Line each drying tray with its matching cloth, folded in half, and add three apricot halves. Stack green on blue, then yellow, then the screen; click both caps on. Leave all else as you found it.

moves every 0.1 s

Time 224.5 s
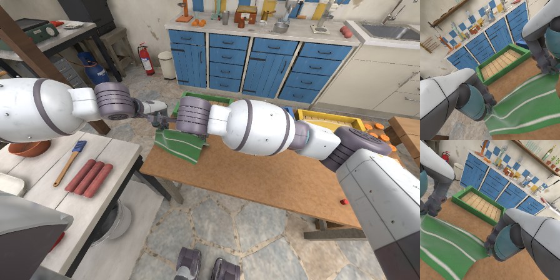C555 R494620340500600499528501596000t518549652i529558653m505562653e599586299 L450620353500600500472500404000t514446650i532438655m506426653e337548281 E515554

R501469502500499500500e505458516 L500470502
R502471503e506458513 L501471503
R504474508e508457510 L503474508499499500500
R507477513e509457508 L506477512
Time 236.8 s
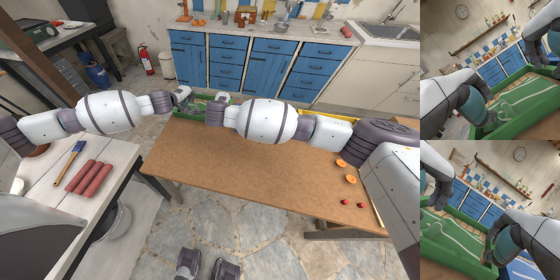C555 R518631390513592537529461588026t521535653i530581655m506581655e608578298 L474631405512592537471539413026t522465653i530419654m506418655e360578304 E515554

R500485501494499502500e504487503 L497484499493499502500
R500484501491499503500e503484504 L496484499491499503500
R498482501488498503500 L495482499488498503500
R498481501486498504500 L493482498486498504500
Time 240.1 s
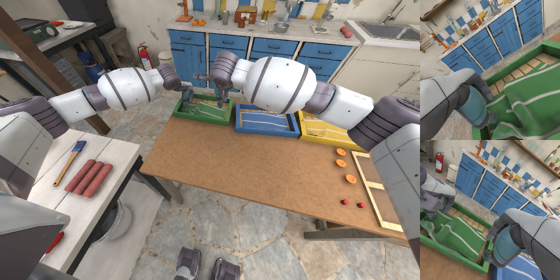C555 R516617389500600500526500597026t521535653i530581655m506581655e608565302 L470642421500600500475500403030t522467653i530417654m506417655e375576320 E515554

hold
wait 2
L500502500
L500505500
L500507500
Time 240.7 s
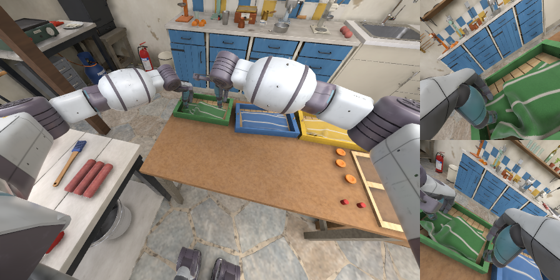C555 R516617389500600500526500597026t521535653i530581655m506581655e608565302 L470643421500600500475500403030t522467653i530417654m506417655e375577320 E515554

L500506501
L500504501
L500503500
hold
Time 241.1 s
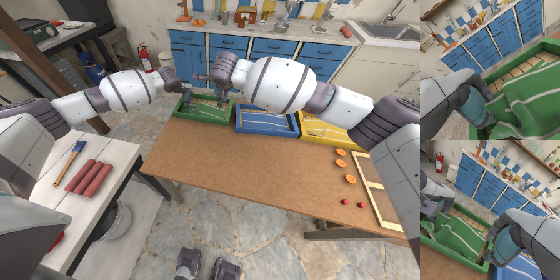C555 R516617389500600500526500597026t521535653i530581655m506581655e608565302 L470644421500600500475500403029t522467653i530417654m506417654e376578320 E515554

hold
L500503500i500499501
hold
Lt500500501
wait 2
L500504500500500501500i501498500
Lt500501500
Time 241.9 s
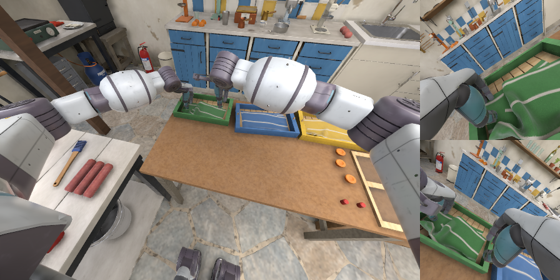C555 R516617389500600500526500597026t521535653i530581655m506581655e608565302 L470644421500600501475501403029t521467654i530417655m506417655e376578320 E515554

L500503499
Lt500501499
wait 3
Li500499501
Lt500498500i499501500m500501500
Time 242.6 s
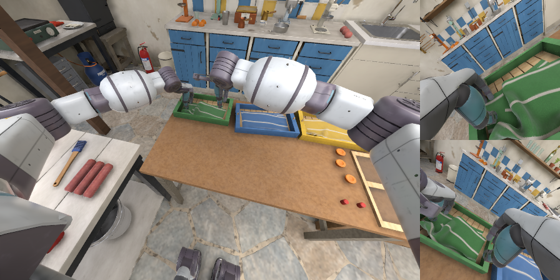C555 R516617389500600500526500597026t521535653i530581655m506581655e608565302 L470644421500600501475501403030t521468653i530417655m506417655e376578320 E515554

L500503500500500500500t501494499i499504499m500502499
L499504500t500500501i499500500m500499500
L499503500500500500500i500499500m500499500
hold
Lt499503500
L499504499t499504500
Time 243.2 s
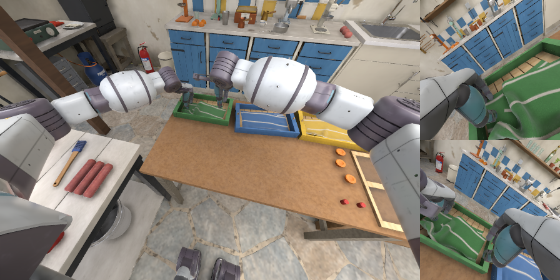C555 R516617389500600500526500597026t521535653i530581655m506581655e608565302 L470644421500600501475501403028t522465653i529417654m506417654e376578319 E515554

Lt499504501
Lt499504501
hold
Lt500504501
Lt500505501
hold
Lt500501500i500501500m500501500
Lt500496500i500504500m500505500
hold
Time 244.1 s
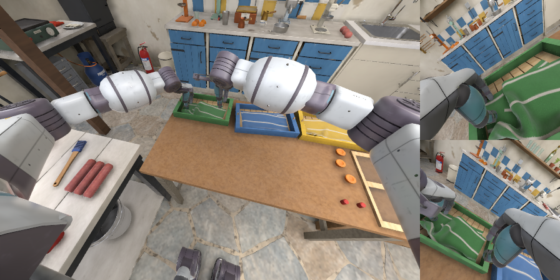C555 R516617389500600500526500597026t521535653i530581655m506581655e608565302 L470644421500600501475501403027t521466653i529418654m506419654e376578320 E515554

Lt500496500i500504500m500505500
Lt500495500i500504500m500505500
Li500504500m500505500
L499503501t500495500i500505500m500505500
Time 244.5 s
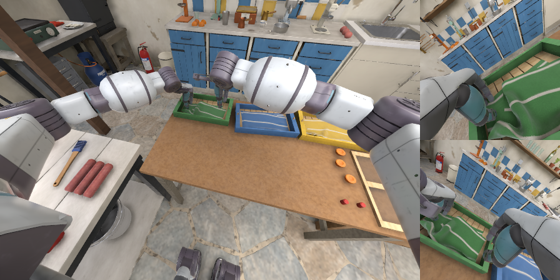C555 R516617389500600500526499597026t521535653i530581655m506581655e608565302 L470644421500600501475501403017t521462653i529423654m506425654e376578320 E515554

Lt500495500i500505500m500505500
Lt500495500i500505500m500505500
L500504500t500494500i500505500m500505500
Lt500494500i500505500m500505500
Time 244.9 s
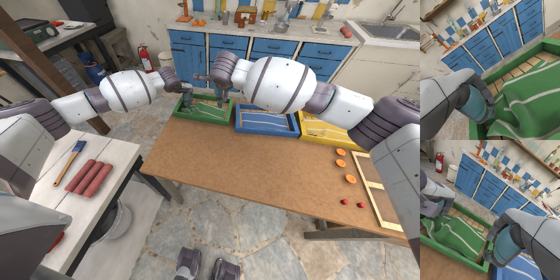C555 R516617389500600500526500597026t521535653i530581655m506581655e608565302 L470644421500600501475501403006t521457654i529429655m506432655e376578320 E515554

Lt500493500i500505500m500505500
L499503500t500493499i500506500m500505500
Lt500492499i500506500m500505500
Lt500493499i500506499
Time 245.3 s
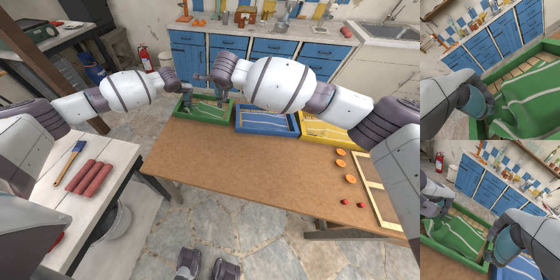C555 R516617389500600500526500597026t521535653i530581655m506581655e608565302 L470644421500600501475501403000t521451654i530435655m506437655e376578319 E515554

L500504500t500493500
Lt501491498i500506498m500503499
L499504500t502480493i499514495m501506497
Lt504470487i499521491m501509495
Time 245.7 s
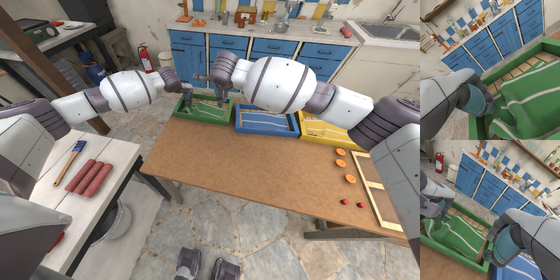C555 R516617389500600500526499597026t521535653i530581655m506581655e608565302 L470644421500600501475501403000t521449654i530436655m506440655e376578320 E515554

L499503500t504469486i499522490m501509494
L499503500m501507496
Lt505471487
hold
hold
L500504500
hold
hold
L499503500
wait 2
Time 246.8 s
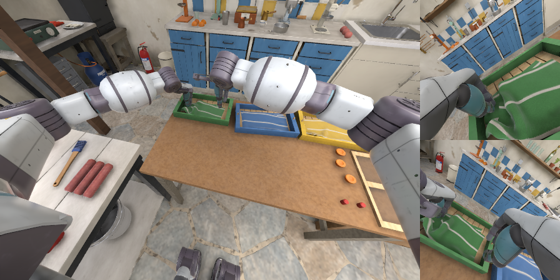C555 R516617389500600500526500597026t521535653i530581655m506581655e608565302 L470644421500600501475501403000t520447653i529436655m506442653e376578319 E515554

L500504500
hold
hold
L499503500
hold
hold
L500504500
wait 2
L500501500
hold
L499498500
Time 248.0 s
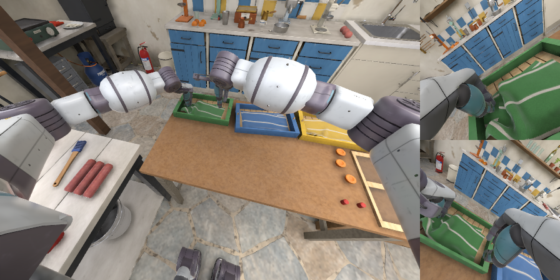C555 R516617389500600500526500597026t521535653i530581655m506581655e608565302 L470644421500600501475501403000t520447653i529436655m506442653e376578319 E515554

L499494500
L500490500
L501488499
L501488499499500500500
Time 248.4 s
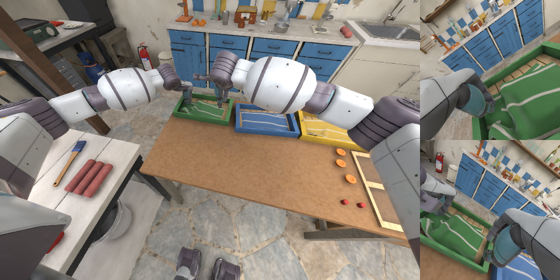C555 R516617389500600500526500597026t521535653i530581655m506581655e608565302 L470640420500600501475501403000t520447653i529436655m506442653e375577319 E515554

L501488500
L501488500
L501490500t501501500i501500500m500494501
L500493500
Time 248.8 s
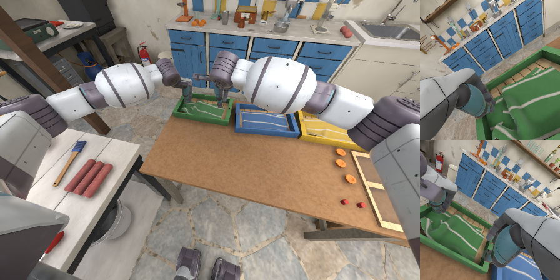C555 R516617389500600500526500597026t521535653i530581655m506581655e608565302 L470636420500600501475501403000t521448654i529435656m506439654e375575320 E515554

L500496500i501500499
hold
Lt501495498i500504498m500501499
Lt501495498
Lt501497499i500503499m499500500
Lt501497499
Li499503499
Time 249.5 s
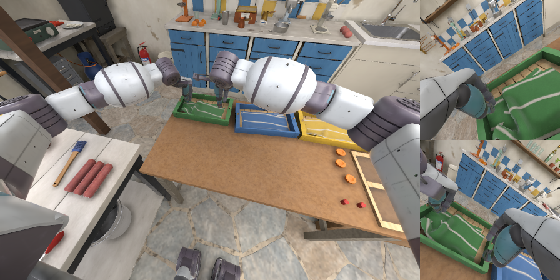C555 R516617389500600500526500597026t521535653i530581655m506581655e608565302 L470635420500600500475500403000t520449653i530435655m505436654e375575320 E515554

hold
Lm501500500
Li500502499
hold
Lm500501500
Li500503499
hold
hold
hold
hold
Li500502499
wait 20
Lt501498499
hold
hold
L500500500500502500500t501499499i500501500m500499500
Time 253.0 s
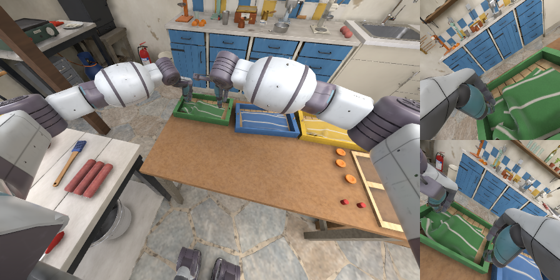C555 R516617389500600500526500597026t521535653i530581655m506581655e608565302 L470635420500600500475500403000t520449653i530435654m506437654e375575320 E515554

L501499499500503500500t500508500i500492501m500492500
L503497498500507500500t500520501i501484501m500481501
L505496497500511500500t500525501i500481501m500478501
L505495497500515500500i500483499m500486499
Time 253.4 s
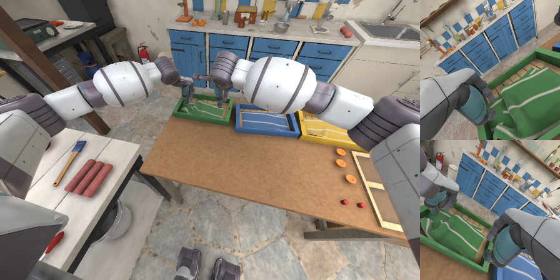C555 R516617389500600500526500597026t521535653i530581655m506581655e608565302 L471634420500600500466500406026t520466653i531420656m506419655e374574320 E515554

L506494497499517500500i499489499m500491499
L506493496499517499500t501502500m500495500e497491501
L507494496500517499500i499499500
L506495496500517500500
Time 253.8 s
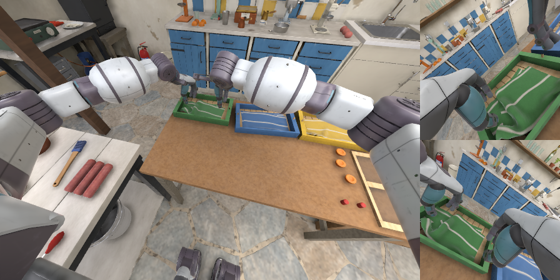C555 R516617389500600500526500597026t521535653i530581655m506581655e608565302 L474632418500600500445500416044t521475653i530409655m506410654e373571320 E515554

L507494496500517500500
L507494496499517499500
L506496496499517499500
L506498496499517500500
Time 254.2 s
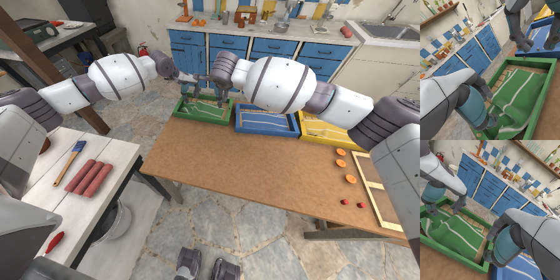C555 R516617389500600500526500597026t521535653i530581655m506581655e608565302 L476630416500600500427500432044t521475653i529410655m506410655e374571321 E515554

L505500497500517500500
L505502497500517499500
L504503498500517499500
L505503498499518500500e510501507
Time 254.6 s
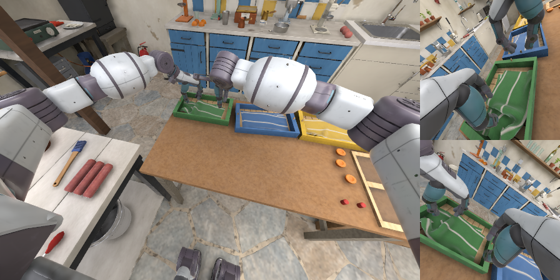C555 R516617389501600500526500597026t521535653i530581655m506581655e608565302 L478630415501600500413501451044t521475653i529410655m506410655e377572322 E515554

L505503498499518500500
L505503498500517500500
L505504497500517500500
L504504498500517500500
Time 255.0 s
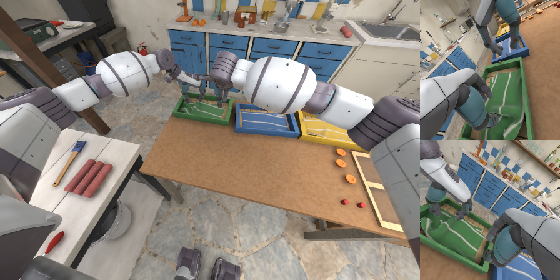C555 R516617389501600500526500597026t521535653i530581655m506581655e608565302 L480631414500600500404500474044t521475653i529410655m506410655e381573325 E515554

L504503498500517500500
L504504498500515500500
L503506498499513501500
L502509499499509501500
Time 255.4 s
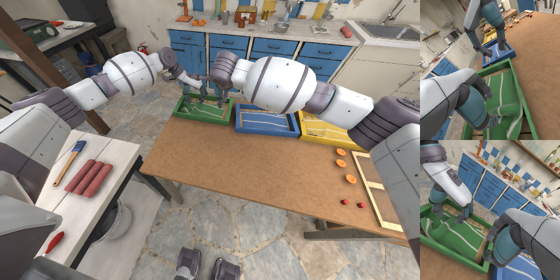C555 R516617389501600500526500597026t521535653i530581655m506581655e608565302 L482633413500600500400500495044t521475653i529410655m506410655e387575328 E515554

L502511500500505500500
L501514500500502500500
R500500500 L500515499e502503500
L499513500
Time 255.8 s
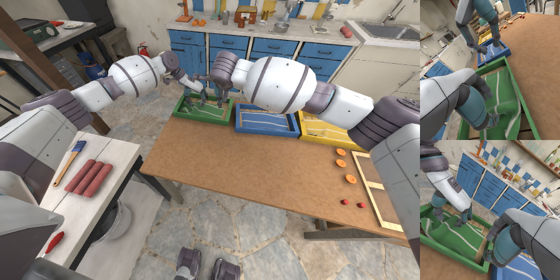C555 R516617389501600500526500597026t521535653i530581655m506581655e608565302 L482638413500600500400500500044t521475653i529410655m506410655e389577328 E515554

L499511500
L500508500
L501505500
hold
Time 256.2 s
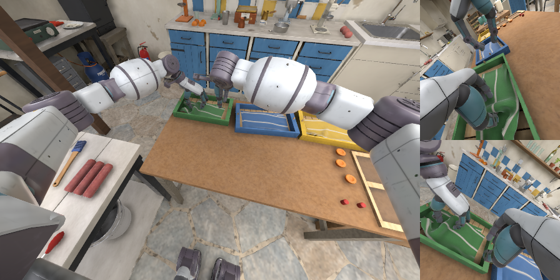C555 R516617389500600500526500597026t521535653i530581655m506581655e608565302 L482642413500600500400500500044t521475653i529410655m506410655e389578328 E515554

L500500500
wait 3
L500501500
L500503500
L500505500
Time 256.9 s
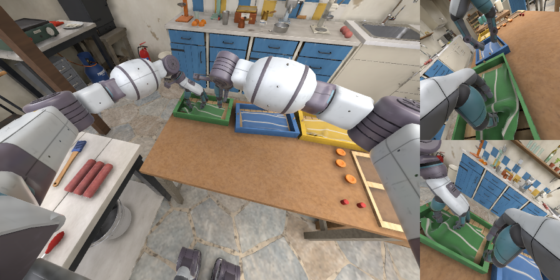C555 R516617389500600500526500597026t521535653i530581655m506581655e608565302 L482642413500600500400500500044t521475653i529410655m506410655e389579328 E515554

L500505500
L500504500
L500503500
L500502500
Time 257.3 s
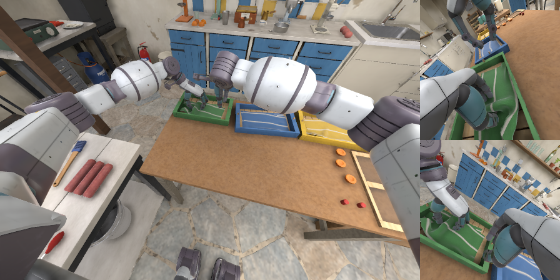C555 R516617389500600500526500597026t521535653i530581655m506581655e608565302 L482644413500600500400500500044t521475653i529410655m506410655e390579328 E515554

L500502500
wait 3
Li501499500
L500502500
hold
hold
Lt500496500i500503500m500503500
Lt500494500i500505500m500505500
Lm500505500
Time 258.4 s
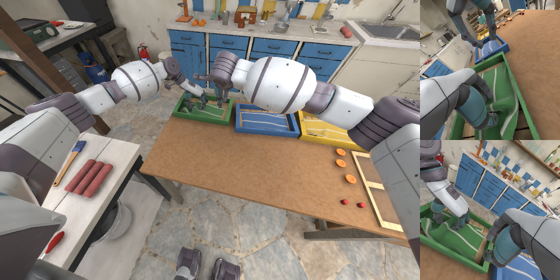C555 R516617389500600500526500597026t521535653i530581655m506581655e608565302 L482644413500600500400500500039t521472653i530412655m506413654e390580328 E515554

L500501500t500495500i500505500m500505500
Lt500495500i500505500m500505500
Lt500495500i500505500m500505500
L500502500t500495500i500505500m500505500
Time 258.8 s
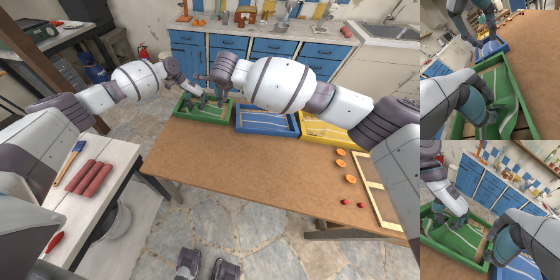C555 R516617389500600500526500597026t521535653i530581655m506581655e608565302 L482644413500600500400500500028t521467654i530418655m506419655e390579328 E515554

Lt500495500i500505500m500505500
L500501500t500494500i500505500m500505500
Lt500494500i500505500m500505500
Lt500494500i500505500m500505500
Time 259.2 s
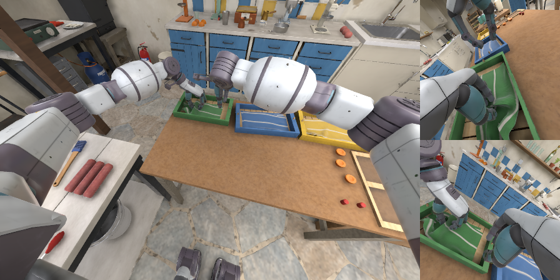C555 R516617389500600500526500597026t521535653i530581655m506581655e608565302 L482644413500600500400500500016t521462654i530424655m506425655e390579328 E515554

L500502500t500493500i500506500m500505500
Lt500493500i500506500m500505500
Lt500493499i500507499m500505499
L500501500t500492499i500507499m500505500
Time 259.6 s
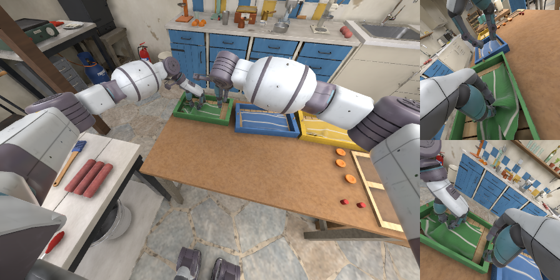C555 R516617389500600500526500597026t521535653i530581655m506581655e608565302 L482644413500600500400500500004t521455654i530431655m506431655e390580328 E515554

Lt501493499i500506500m500505500
L500501500t501494500i499505500m500505500
L500502500t501498499i499506499m500506499
Lt502486496i499509497m500505498
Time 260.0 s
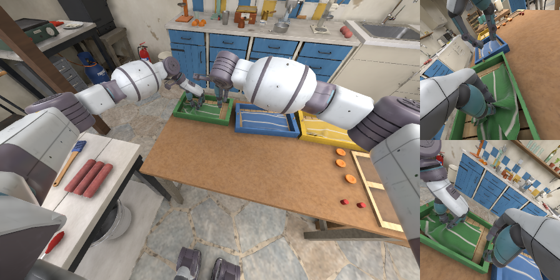C555 R516617389500600500526500597026t521535653i530581655m506581655e608565302 L482644413500600500400500500000t521453655i530434656m506435655e390580328 E515554

Lt503475491i499516494m500508496
L499501500t504466486i499521490m501510494
L500501500m501509495
hold
